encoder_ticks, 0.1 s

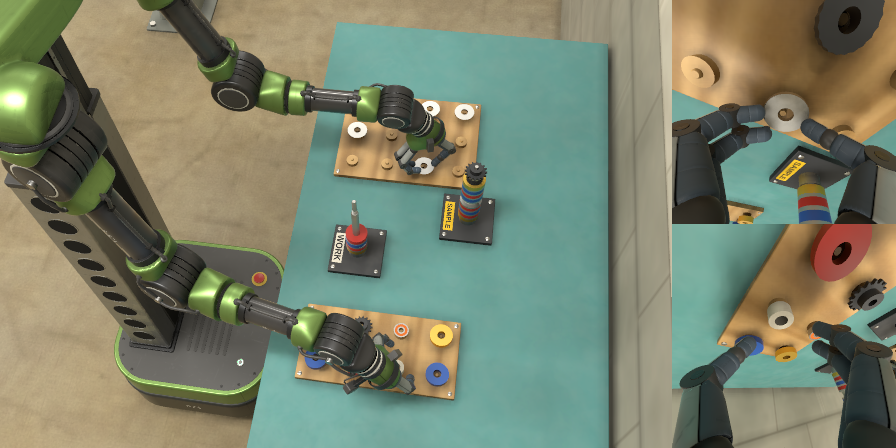R joints 14 11 86 1 -57 -138, 622 -289 63, 23 41 -88, -70 70 14, 62, tips 0 -40 146, 12 39 147, -12 39 147. L joints -1 14 77 -11 -53 -151, 624 215 17, 2 -12 -99, 93 38 -3, 31, tips 0 25 130, 12 -26 131, -12 -19 129. Torso joints 719. Base. Camera 672 -815 1604, -13 47 -87, 99 16 -6
2209,2171,3028,2065,1401,478,62,0,-40,146,12,39,147,-12,39,147,2041,2209,2920,1921,1445,331,31,0,25,130,12,-26,131,-12,-19,129,719,0,0,2048

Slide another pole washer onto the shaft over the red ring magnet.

2209,2170,3028,2065,1401,478,62,0,-40,146,12,39,147,-12,39,146,2041,2207,2960,1926,1408,322,49,0,34,131,12,-35,135,-12,-32,132,719,0,0,2048
